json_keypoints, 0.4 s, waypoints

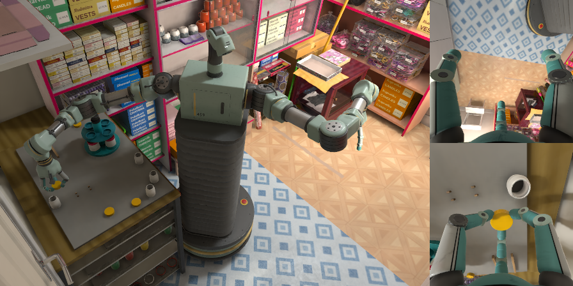R 442 -611 82, 0 1 -100, 16 -99 -1, 33, tips 0 -23 145, 21 12 145, -22 14 145. L 49 607 245, 0 0 -100, 0 -100 0, 142, tips 0 82 147, 71 -41 147, -71 -41 147. Base. Camera 1243 195 1270, -70 -11 -70, -17 98 3
{"right": {"points": [442.4, -611.8, 201.8, 438.1, -584.8, 81.9, 446.6, -637.3, 81.6], "thumb": [0.0, -23.4, 144.8], "index": [21.5, 11.8, 145.1], "middle": [-22.0, 13.6, 145.3]}, "left": {"points": [49.4, 606.8, 364.6, 49.2, 525.6, 244.7, 49.2, 687.7, 244.5], "thumb": [0.0, 82.0, 146.6], "index": [71.1, -41.0, 146.5], "middle": [-71.1, -41.0, 146.5]}, "base": [0.0, 0.0, 0.000]}

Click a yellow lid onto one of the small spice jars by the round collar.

{"right": {"points": [491.0, -603.3, 237.4, 482.8, -586.1, 117.4, 499.7, -620.6, 117.4], "thumb": [0.0, 3.5, 129.9], "index": [-12.5, -7.3, 120.9], "middle": [13.0, -6.8, 120.1]}, "left": {"points": [49.5, 606.9, 364.6, 49.2, 525.6, 244.8, 49.2, 687.7, 244.5]}, "base": [0.1, -0.1, 0.000]}
